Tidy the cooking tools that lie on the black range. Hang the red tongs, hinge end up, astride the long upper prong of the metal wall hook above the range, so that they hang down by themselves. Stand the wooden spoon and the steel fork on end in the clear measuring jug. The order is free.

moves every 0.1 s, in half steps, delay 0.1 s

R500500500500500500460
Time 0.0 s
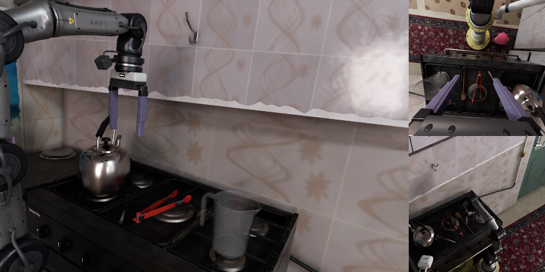C513 R455540410500600500413500550080e420495348

R503506505500500500460
R507516514500500500460
R518532533498502501469
R531552554498504501500
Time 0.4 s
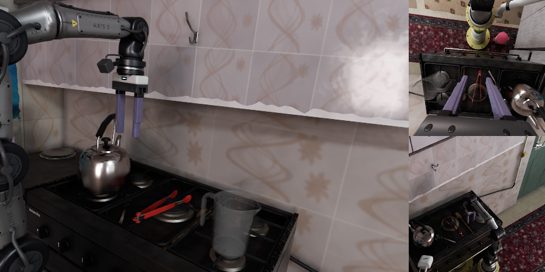C513 R456542412500600500413500550036e420495349

R539566570498504501500
R543572579498504501500
R545576583498504501500
R546576585498504501500
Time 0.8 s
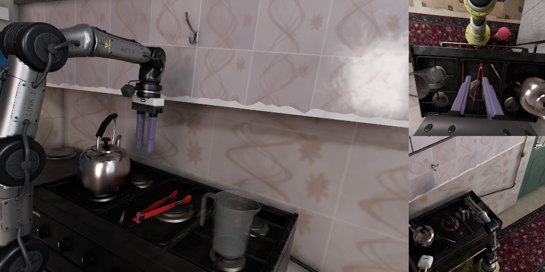C513 R465557428499600498415500553027e428496364

R546576585500504500500
R546576585500504500500
R545578583498504501500
R543582579498504501500
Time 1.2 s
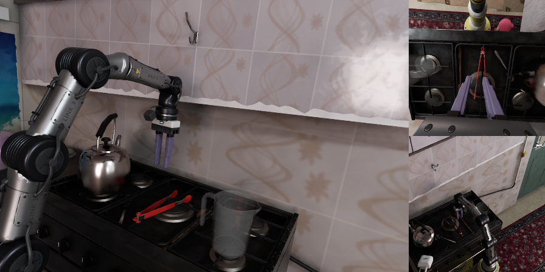C513 R475574447498600496417501555027e440503384

R540584572500504500500
R532588562500504500500
R523586542
R512580521500502500500
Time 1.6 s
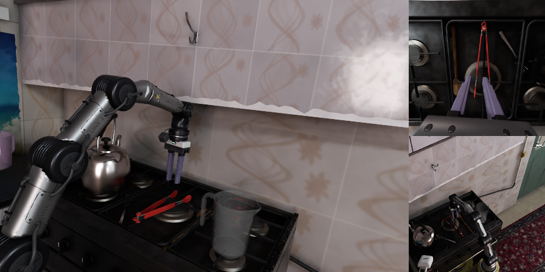C513 R483594462497600494418501558027e450515402

R504562507
R500542500
R499520498
hold
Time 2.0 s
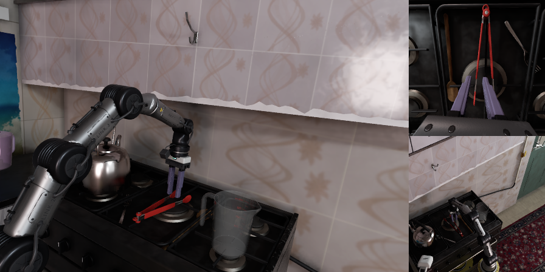C513 R484606464497600494419501558027e452520407

R500500500
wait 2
R500506500
R499518498502500499500
R499532498
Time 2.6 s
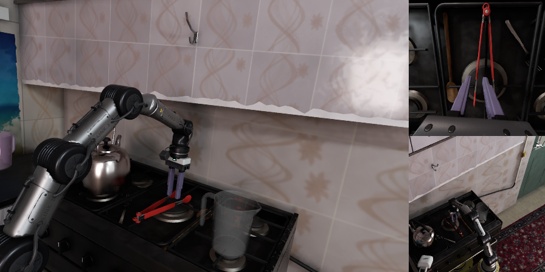C513 R484607464497600495419501558027e452521407

R499538498501500497500
R498536496
R499524498
R500514500
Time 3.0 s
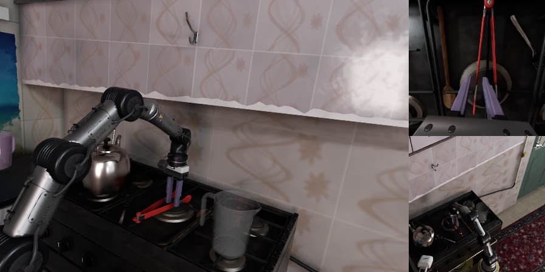C513 R484615463498600495419501558027e453522408

hold
hold
R500500500500500500473
hold
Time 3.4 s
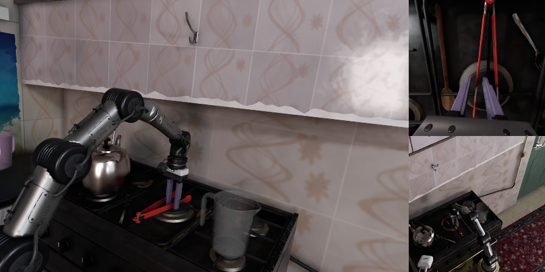C513 R484616463498600495419501558027e453523408

hold
hold
hold
hold
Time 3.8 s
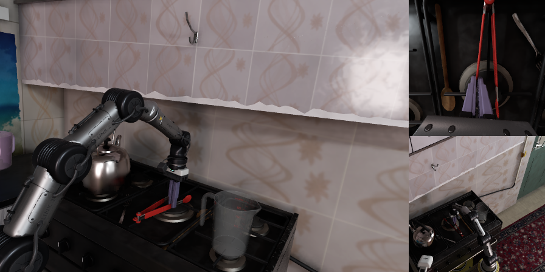C513 R484616463498600496419501558003e453523408

R500492500
R500478500
R501454502503492496500
R499436503503484492500
R497422504506466484500
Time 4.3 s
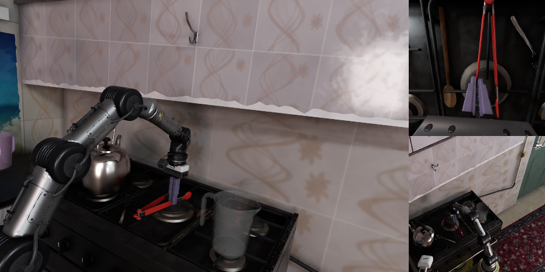C513 R484611463500600496417502556003e452520406

R495412504508448476500
R492406506507440470500
R488404508506436466500
R486400507505436464500
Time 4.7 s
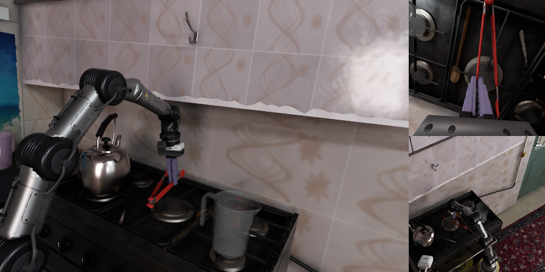C513 R483592464517598504404516525003e443511398

R484396508505436464500
R483394511501438462500
R481394511500440458500
R480392510499440456500
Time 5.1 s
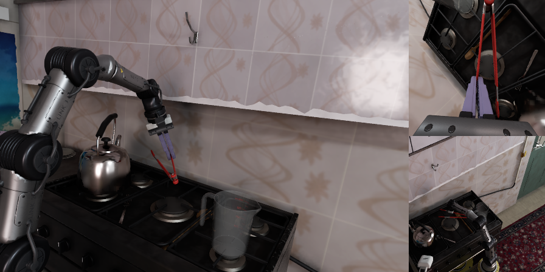C513 R479569466539590521412543478003e432502384

R480388510496442455500
R479388512495444453500
R478388513494446452500
R478386513492450448500
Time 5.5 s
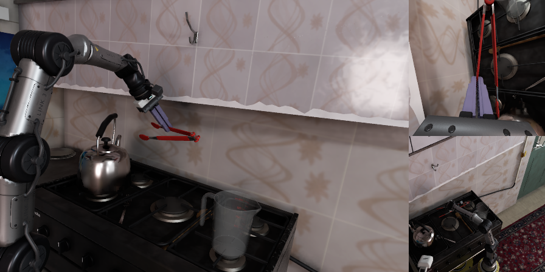C513 R475545469554574540450567444003e426498372

R478386513493452445500
R478386513492454442500
R476384514491456440500
R477384516491460440500
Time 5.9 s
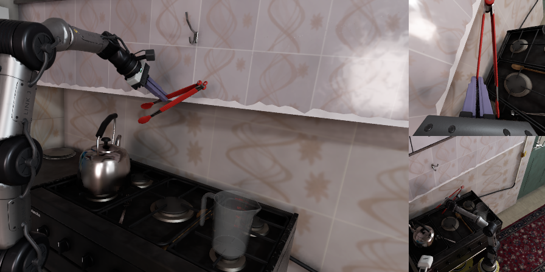C513 R469519471562552558505572431003e423496363

R477382516492464437500
R479382517492468433500
R480386519492470433500
R485394520493474435500
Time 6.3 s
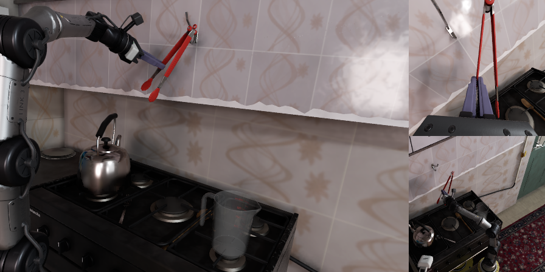C513 R464493475563526573556551434003e422495358

R490406520493480439500
R494432516495486453500
R497460512499492470500
R499484507
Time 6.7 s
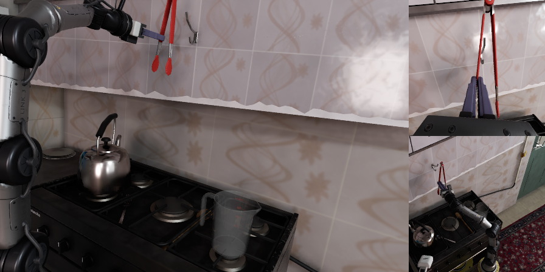C513 R462473479557504582581516443003e422495359

R501496502
R500498500500500500500
R500500500
R503500501
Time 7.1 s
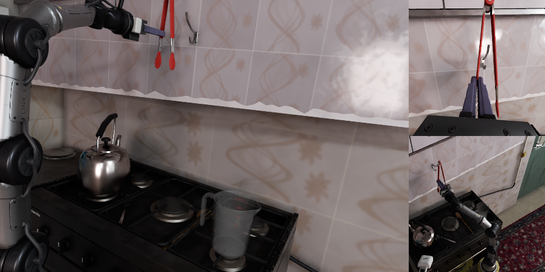C513 R462470480556500583582511445003e423495360

R512500507
R525500515
R539500525
R545502534
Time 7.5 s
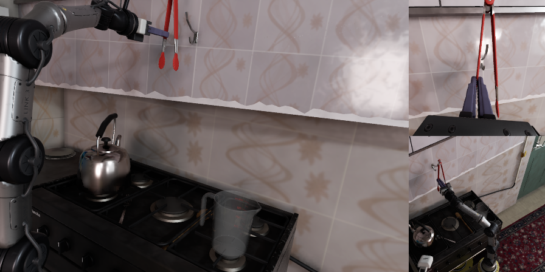C513 R465470482556500583582511445003e423495361

R542502540
R534502541
R526510541
R518518538
